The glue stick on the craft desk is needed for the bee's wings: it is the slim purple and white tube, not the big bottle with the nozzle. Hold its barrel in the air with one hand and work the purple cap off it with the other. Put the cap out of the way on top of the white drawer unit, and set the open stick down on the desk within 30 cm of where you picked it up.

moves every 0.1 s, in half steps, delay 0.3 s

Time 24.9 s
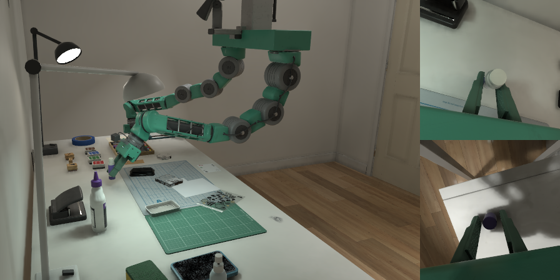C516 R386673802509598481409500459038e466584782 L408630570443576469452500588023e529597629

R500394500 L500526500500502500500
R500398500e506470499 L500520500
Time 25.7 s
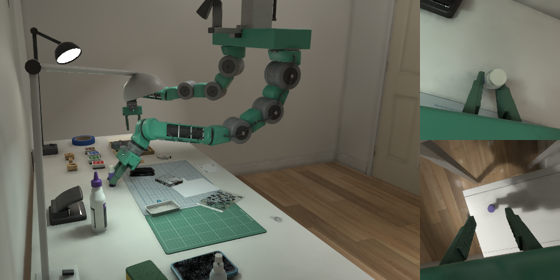C516 R386645802508598482409500459060e470578781 L408637570444577470452500588023e529598629

hold
hold
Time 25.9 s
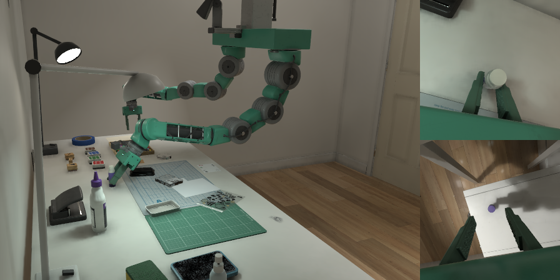C516 R386645802509598481409500459060e469578781 L408637570444577470452500588030e529598629

L509492505500500500516
L524478514
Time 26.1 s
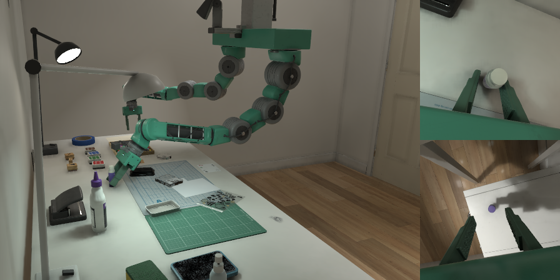C516 R386645802509598481409500459060e469578781 L408637570444577470452500588043e529598629

L544462525
L556452532
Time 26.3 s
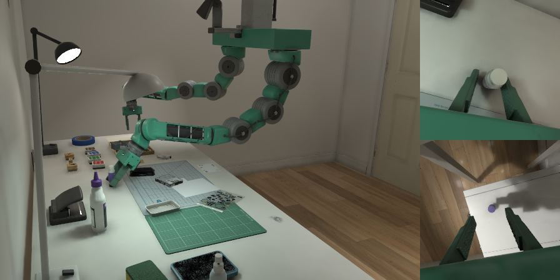C516 R386645802509598481409500459060e469578781 L408637570444577470452500588044e529598629

L565446534
L567442535
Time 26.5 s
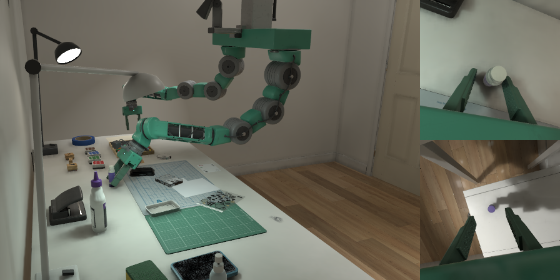C516 R386645802509598481409500459060e469578781 L410636571444577470452500588057e531599630

L562446534
L555450531
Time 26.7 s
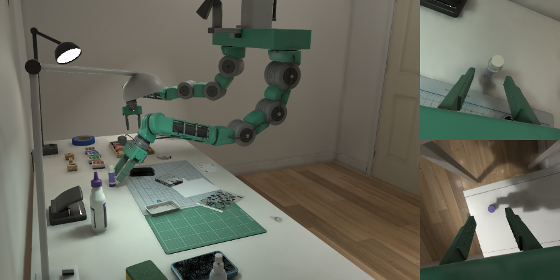C516 R386645802509598481409500459060e469578781 L415631574444577470452500588060e535602632

L541464522
L524480511
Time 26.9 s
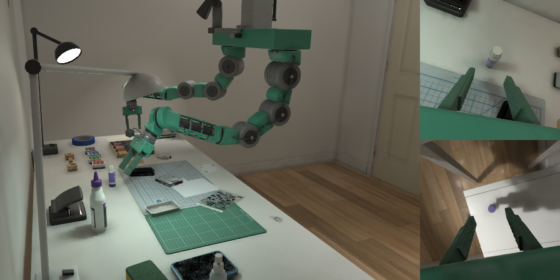C516 R386645802509598481409500459060e469578781 L422626577444577470452500588060e540604634

hold
L500500500
